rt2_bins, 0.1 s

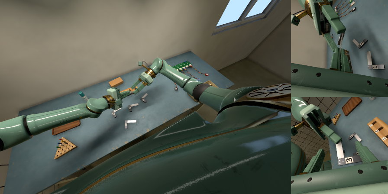R 452 -140 180, -14 90 -42, 84 -11 -52, 80. L 449 -97 175, 33 -85 -41, -49 22 -84, 1. Camera 100 -33 655, 48 -25 -84, -47 -88 0

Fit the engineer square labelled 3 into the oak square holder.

0 132 120 133 128 128 128 69 128 128 128 128 128 128 255
